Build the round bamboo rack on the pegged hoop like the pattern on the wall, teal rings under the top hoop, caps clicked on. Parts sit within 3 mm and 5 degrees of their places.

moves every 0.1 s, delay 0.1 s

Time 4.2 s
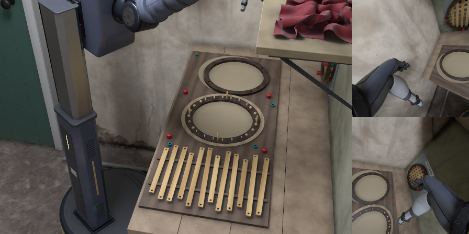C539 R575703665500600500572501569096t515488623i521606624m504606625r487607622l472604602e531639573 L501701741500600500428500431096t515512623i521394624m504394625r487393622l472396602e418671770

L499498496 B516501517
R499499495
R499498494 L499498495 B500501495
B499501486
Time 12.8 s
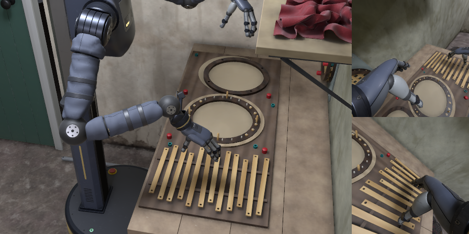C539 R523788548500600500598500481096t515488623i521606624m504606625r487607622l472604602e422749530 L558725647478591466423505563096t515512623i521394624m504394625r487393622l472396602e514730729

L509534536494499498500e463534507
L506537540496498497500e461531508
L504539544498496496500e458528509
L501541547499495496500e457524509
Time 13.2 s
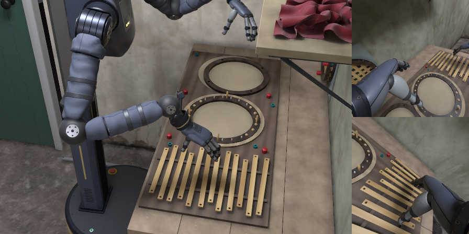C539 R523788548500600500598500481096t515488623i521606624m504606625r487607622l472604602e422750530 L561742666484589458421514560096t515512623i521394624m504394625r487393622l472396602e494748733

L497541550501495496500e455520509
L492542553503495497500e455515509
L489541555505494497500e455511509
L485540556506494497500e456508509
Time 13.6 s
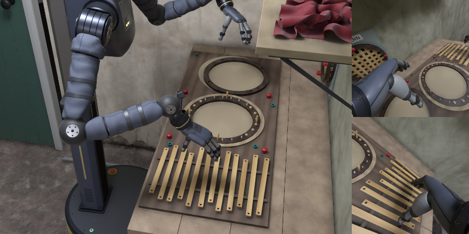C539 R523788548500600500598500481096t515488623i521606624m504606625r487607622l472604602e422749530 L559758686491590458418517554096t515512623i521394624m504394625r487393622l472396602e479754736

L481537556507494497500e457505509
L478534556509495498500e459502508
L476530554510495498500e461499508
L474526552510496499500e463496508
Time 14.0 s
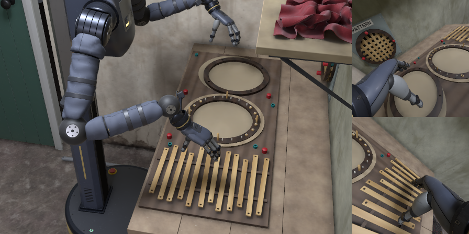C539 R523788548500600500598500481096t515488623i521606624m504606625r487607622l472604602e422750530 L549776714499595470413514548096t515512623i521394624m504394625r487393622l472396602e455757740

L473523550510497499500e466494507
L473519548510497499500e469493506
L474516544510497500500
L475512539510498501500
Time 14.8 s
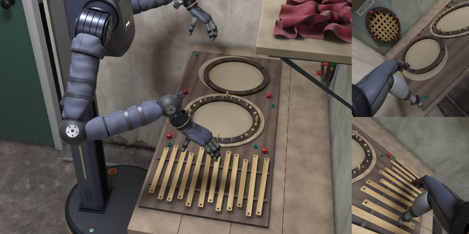C539 R523788548500600500598500481096t515488623i521606624m504606625r487607622l472604602e422749530 L528788749501600496410503544096t515512623i521394624m504394625r487393622l472396602e432751744

L489502514504500501500
L494501508
L498500504
L499500501
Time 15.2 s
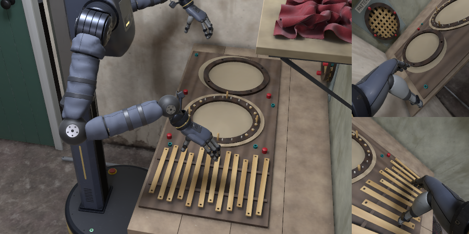C539 R523788548500600500598500481096t515488623i521606624m504606625r487607622l472604602e422749530 L525788754500600500410500545096t515512623i521394624m504394625r487393622l472396602e430749745

hold
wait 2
Lm500502500
Li498500500m500519499r500511501l500502501
Li496500500m500544485r500542494l502524507
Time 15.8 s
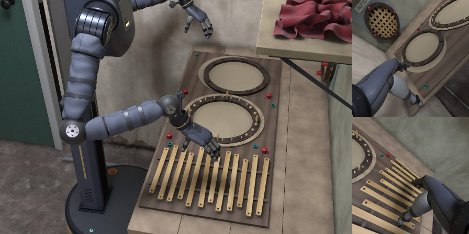C539 R523788548500600500598500481096t515488623i521606624m504606625r487607622l472604602e422749530 L525788754500600500410500545096t515512623i521394624m504395625r487393622l472396602e430749744

Li495500500m501556462r502564467l506554496
Lm502542456r503552448l507562468
Li498500500m502519468r502524453l504539454
Ll502512462
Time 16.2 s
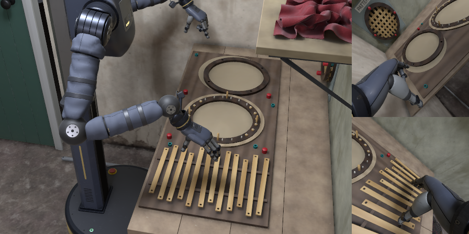C539 R523788548500600500598500481096t515488623i521606624m504606625r487607622l472604602e422749530 L525788754500600500410500545072t515512623i516396624m505455586r490460582l478458588e430749744

Lm501501493
Lm500500495r500500498
Rm500498500 Lr500500498l500500498
Ri498500500m500481499r500489501l500498501
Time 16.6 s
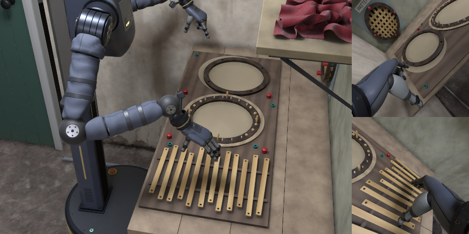C539 R523788548500600500598500481096t515488623i521606624m504606625r487607622l472604602e422749530 L525788754500600500410500545072t515512623i516395624m506456574r490460567l479461561e430749744

Ri496500500m500456485r500458494l502476507
Ri495500500m502444462r502436467l506446496
Rm502458456r503448447l507438468
Ri498500500m502481468r502475456l504461454
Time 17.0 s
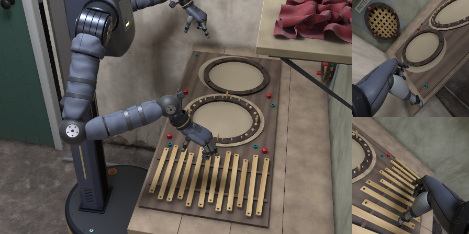C539 R523788548500600500598500481073t515488623i516605624m505548592r489543592l477551599e422749530 L525788754500600500410500545072t515512623i516394624m506456574r490460566l478461560e430749744

Rl502488462
Rm500499493
Rt500501500i500499500m500500495r500501495l501501494 Lt500499500i500501500
Rt500509501i500491501 L500501500t500491501i500509501
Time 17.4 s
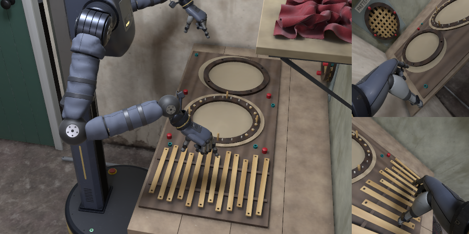C539 R523788548500600500598500481071t515488623i516605624m506543576r490539570l479539561e422749530 L525788754500600500410500545071t515512623i516395624m506456574r490460566l478461560e430749744

Rt500513501i500489501l500500499 L500502500t500489501i500511501
Rt500515501i500485501 L500505500t500485501i500516501
Rt500513500i500486500 L500507500t500487500i500514500
Rt500513500i500487500 L500510501t500487500i500514500
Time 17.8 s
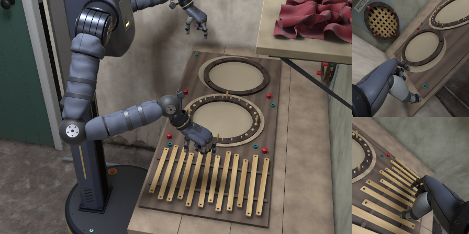C539 R523788548500600500598500481047t515504624i516588625m506544574r490540567l479539560e422749530 L525790754500600500410500545047t515496624i516412625m506456574r490460566l478461560e430750744

Rt500514500i500488500 L500512501t500487500i500513500
Rt500513500i500488500 L500512500t500487500i500513500
Rt500510500i500488500 L500512499501499500500t500489500i500512500
Rt500509500i500490500 L500512500t500491500i500504500
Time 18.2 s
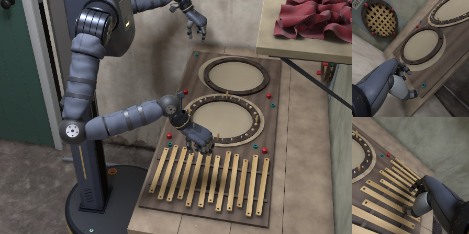C539 R523788548500600500598500481024t515519624i516573625m506544574r490540567l479539560e422749530 L525795754500600500410500544024t515481624i516428625m506457574r490460566l478461560e430751743

Rt500507500i499496500 L500512500500500500500t500492500i500504500
Rt500502500i499497500 L500513500t500498499i500505499
Rt500499500i500499500 L500513500t501486496i502519495m500500498r500500498l501500498
Rt500508498i501490498m500500499r500500498l500500499 L500512501t500497499i500503499m500499500r501500500l501500500
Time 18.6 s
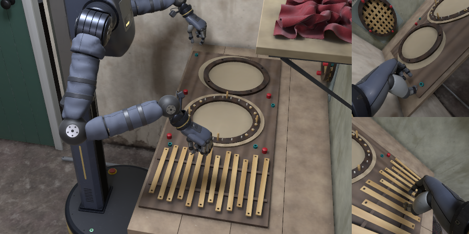C539 R523788548500600500598500481016t515525624i515568625m506543574r490540567l479539560e422749530 L525800754500600500410500544016t515475624i516433625m506457574r490460566l478461560e430752742

Rt500501500i500499500m500500501r500500499l501500500 L500512501t501484496i501512496m500500498r500500498l501500498
Rt501509498i501491498m500500499r500500499l500500499 L500512500t499505502i498491503m500500501r500500501l500500501
Rt500498501i499504501m500500501r500500501l500500501 L499511499t500496500i500505500m500500499r499500500l500500499
L500509500t499509503i498490503m500500502r500500502l500500501
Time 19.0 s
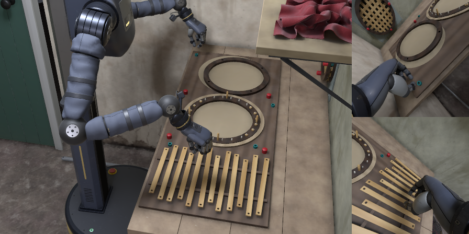C539 R523788548500600500598500481007t516530623i516562624m506543574r490540566l478539559e422749530 L525806754500600500410500544006t515468623i516439624m506456573r490460565l479461559e431753740

L500508501
L500506500i499493501
L500505499
L500504500i500499500
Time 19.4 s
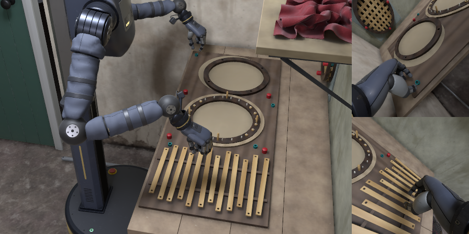C539 R523788548500600500598500481013t515527624i515566625m506543575r490540566l478539560e422749530 L525809754500600500410500544013t515473625i515434625m506456575r490460566l479461559e431754739

hold
L500501500
hold
hold
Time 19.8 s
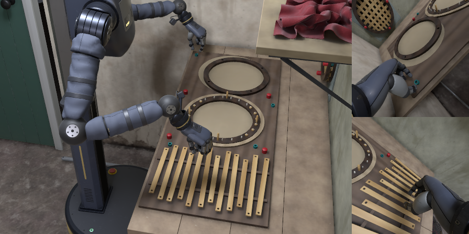C539 R523788548500600500598500481013t515527624i515566625m506543575r490540566l478539560e422749530 L525810754500600500410500544014t515473625i515433625m506456575r490460566l479461560e432754739

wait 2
L500501500
L500504500
L500507499
L500509499
L500509500
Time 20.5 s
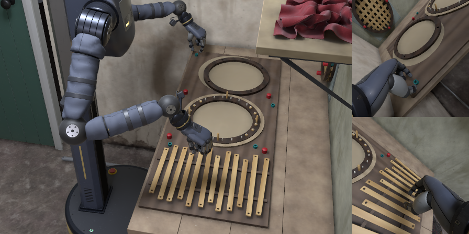C539 R523788548500600500598500481013t515527624i515566625m506543575r490540566l478539560e422749530 L525812754500600500410500544014t515473625i515433625m506456575r490460566l479461560e432755738

L499508500
L499507500
L500507500
L500505500
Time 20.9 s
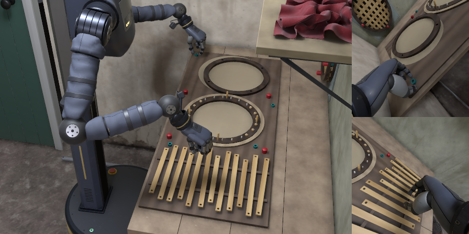C539 R523788548500600500598500481013t515527624i515566625m506543575r490540566l478539560e422749530 L525815754500600500410500544014t515473625i515433625m506456575r490460566l479461560e432755738

L500503500
hold
hold
hold
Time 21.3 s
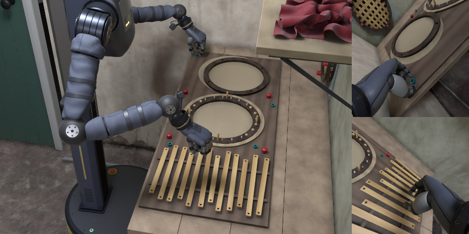C539 R523788548500600500598500481013t515527624i515566625m506543575r490540566l478539560e422749530 L525816754500600500410500544014t515474625i515433625m506456575r490460566l479461560e433755738

L500501500t500494500i500504500
L500500500
Li500505500
L500500500t500494500i500505500
Lt500494500i500505500
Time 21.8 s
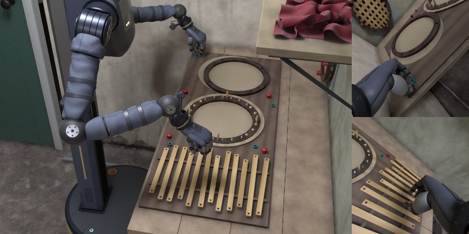C539 R523788548500600500598500481013t515527624i515566625m506543575r490540566l478539560e422749530 L525816754500600500410500544007t515469625i515437625m506456575r490460566l479461560e433755738

L500499500i500505500
L501497498t500497499i500502499
L502494495500501500500t501493497i501507497m500500498r500500498l500500499
L504491487500503500500t502489496i502510496m500500497r500500497l501500497
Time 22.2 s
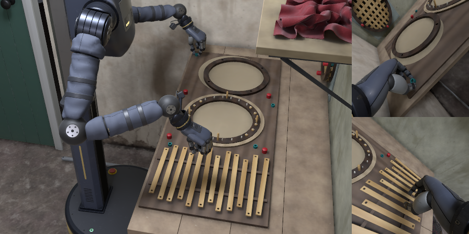C539 R523788548500600500598500481013t515527624i515566625m506543575r490540566l478539560e422749530 L525815753500600500411500545003t515466625i516440625m506456574r490460566l479461559e432755738

L507489477500504500500t502488496i502511496
L512489466500506500500m500500497r500500497e505505494
L515490457500508500500m500500497r500500497l501500497e510508492
L517491452500509500500m500500497
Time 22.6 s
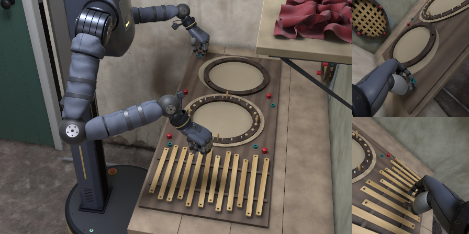C539 R523788548500600500598500481013t515527624i515566625m506543575r490540566l478539560e422749530 L530810739500600500415500552002t515465624i516440625m506456570r490460562l479461556e435757736

L516492450500510500500m500500497r500500497
L516493450500510500500m500500497r500500497l500500498
L517493450500510500500
L517493450500510500500m500500497r500499498l500499498e523509487
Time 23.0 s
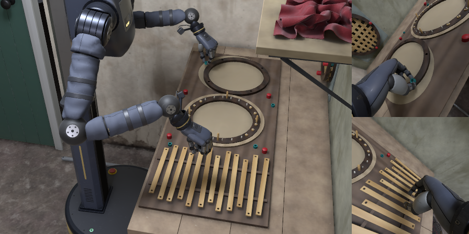C539 R523788548500600500598500481013t515527624i515566625m506543575r490540566l478539560e422750530 L537807717500600501424499565002t515465624i516440625m507456567r491461559l479461553e442760733

L517493450499510500500e524510485
L517492450499509500500e526509485
L517492450500509500500i501510497m500499497r499499499l500499499e527507484
L517493450500510499500e529506482
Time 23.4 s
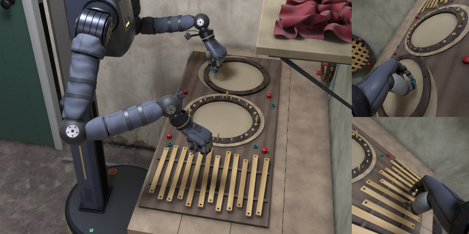C539 R523788548500600500598500481013t515527624i515566625m506543575r490540566l478539560e422750530 L544804698500600501432499574002t515465624i516440625m507456565r491460558l479460552e451763728

L516494450500510500500e530505480
L516494450499509500500r500499499l500499499e530505478
L516495452499509500500e529503477
L514499459500508500500
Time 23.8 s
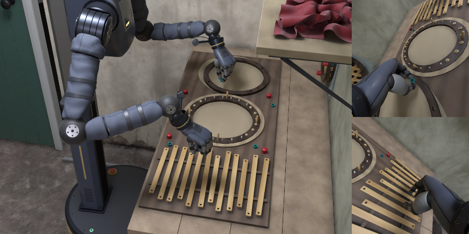C539 R523788548500600500598500481013t515527624i515566625m506543575r490540566l478539560e422750530 L553801674500600501445499584003t515465624i516440625m507455562r490458557l478458551e467766717

L511501468500506499500r500498499
R500500500 L506502479499504499500
L503502490500502500500
L501502496500501500500
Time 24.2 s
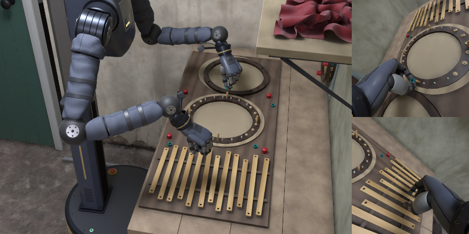C539 R523788548500600500598500481013t515527624i515566625m506543575r490540566l478539560e422749530 L556802664500600501451499587003t515465624i516440625m507455562r490457556l478458551e474766712

L500501499
hold
hold
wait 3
L500501500
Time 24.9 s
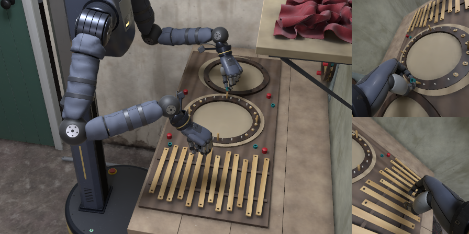C539 R523788548500600500598500481013t515527624i515566625m506543575r490540566l478539560e422749530 L556802663501600501451500587003t515465624i516440625m507455562r490457556l478458551e474766712

L500503500
L499506500
L499509501
L500511501
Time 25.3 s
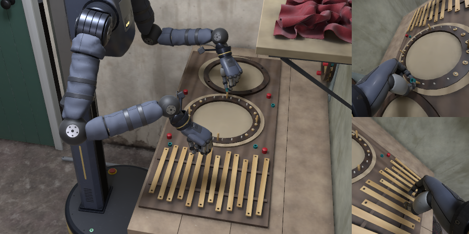C539 R523788548500600500598500481013t515527624i515566625m506543575r490540566l478539560e422749530 L556805664501600501451500587003t515465624i516440625m507455562r490457556l478458551e473766712

L500513500
L500515500
L500515500
L500512500
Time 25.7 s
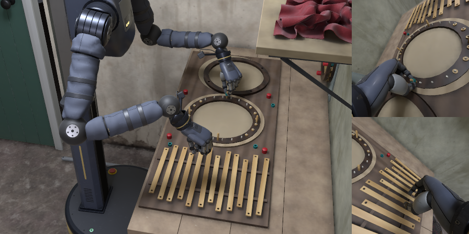C539 R523788548500600500598500481013t515527624i515566625m506543575r490540566l478539560e422749530 L556811664500600501451500587003t515465624i516440625m507455562r490457556l478458551e472766711

L500508500
hold
hold
hold
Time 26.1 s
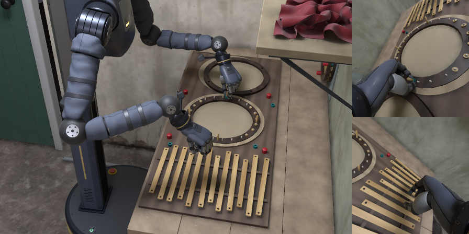C539 R523788548500600500598500481013t515527624i515566625m506543575r490540566l478539560e422749530 L556813664501600501451500587003t515465624i516440625m507455562r490457556l478458551e472766711

Lt501495499i501506499
Lt500501500i500501500
Lt500502500i500499500
Lt500502500i500497500
Lt500503500i500496500
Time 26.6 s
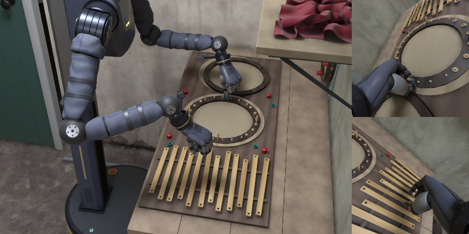C539 R523788548500600500598500481013t515527624i515566625m506543575r490540566l478539560e422749530 L556813664501600501451500587006t515467624i516439626m507455562r490457556l478458551e472766711

hold
Lt500503500m500501503r500502502l500501502
Lm500501504r500501504l500501503
Lm500501508r500502507l501502506
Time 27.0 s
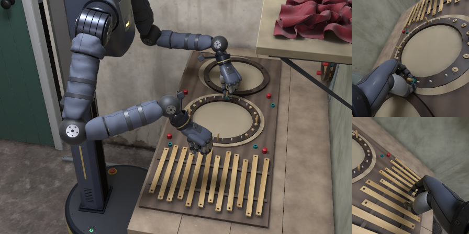C539 R523788548500600500598500481013t515527624i515566625m506543575r490540566l478539560e422749530 L556813664501600501451500587010t515470624i516435626m507455563r490457556l478458551e472766711

Lt500501500l500501504
L500498500m500500503r500500504
L500495500m500500502r500500502l500500502
L500489500m500500502r500500502
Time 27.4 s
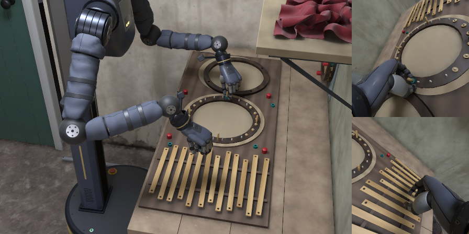C539 R523788548500600500598500481013t515527624i515566625m506543575r490540566l478539560e422749530 L556813664501600501451500587011t515471624i516435626m507456570r490459563l478460556e472766711

L500482500
L504478499500498500500m499500502r500500502l500500502
L511478497500496500500m499500502r500501501e509499493
L521483494500492500500r500501501
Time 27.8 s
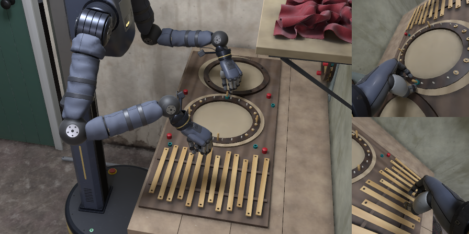C539 R523788548500600500598500481013t515527624i515566625m506543575r490540566l478539560e422749530 L557806664501600501450500587011t515471624i516435626m507456572r490459565l478460558e473766712

L532490491500488500500l501501501e525494490
L540498490500486501500m500500501e531490493
L545503490500484500500e534487492
L547506488500483500500e535484490
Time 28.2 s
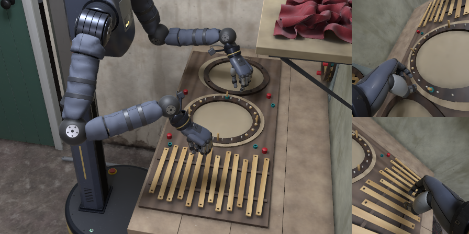C539 R523788548500600500598500481013t515527624i515566625m506543575r490540566l478539560e422749530 L572802660500600501435499576011t515471624i516435626m506457574r490460566l479461560e487762707

L547507488500483500500e537481491
L546508488499483499500e538477491
L545509489499484499500e535476485
L539510491500486499500e529479476
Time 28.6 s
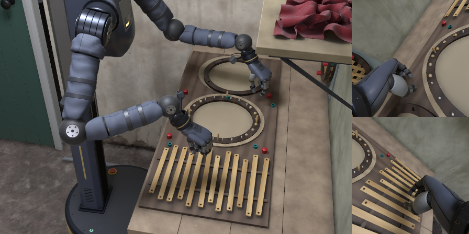C539 R523788548500600500598500481013t515527624i515566625m506543575r490540566l478539560e422749530 L593805655499600500418499557011t515471624i516435626m506457574r490460566l479461560e504752701

L530511493500489499500e522483475
L519510495500492499500
L509508497
L502505499
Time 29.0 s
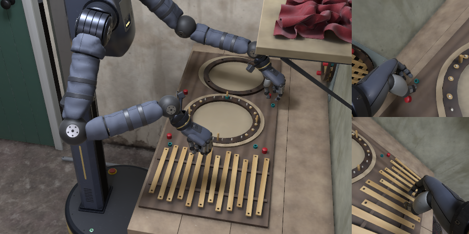C539 R523788548500600500598500481013t515527624i515566625m506543575r490540566l478539560e422749530 L604809653499600500411499545011t515471624i516435626m506457574r490460566l479461560e510747694

hold
hold
hold
hold
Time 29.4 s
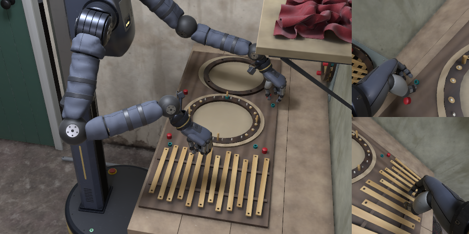C539 R523788548500600500598500481013t515527624i515566625m506543575r490540566l478539560e422749530 L604810652500600500410500544011t515471624i516435626m506457574r490460566l479461560e511746693

L500500500
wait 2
L500503500
L500507499
L500510499
L500512499
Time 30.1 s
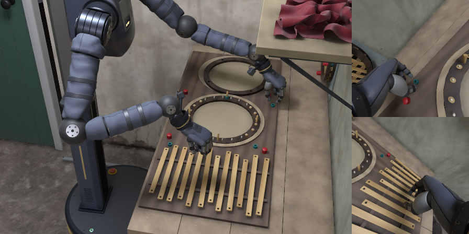C539 R523788548500600500598500481013t515527624i515566625m506543575r490540566l478539560e422749530 L604811652500600500410500544011t515471624i516435626m506457574r490460566l479461560e511746692

L500510500
L500507500
hold
hold
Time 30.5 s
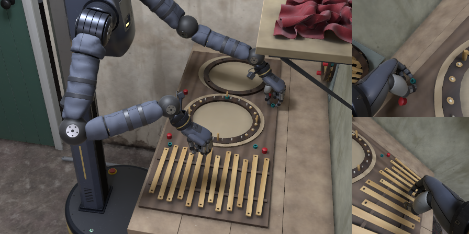C539 R523788548500600500598500481013t515527624i515566625m506543575r490540566l478539560e422749530 L604816652500600500410500544011t515471624i516435626m506457574r490460566l479461560e512745690

Li499500500
L500500501
Lt500496500i500505500
Lt500495500i500506500
L500500500i501506500
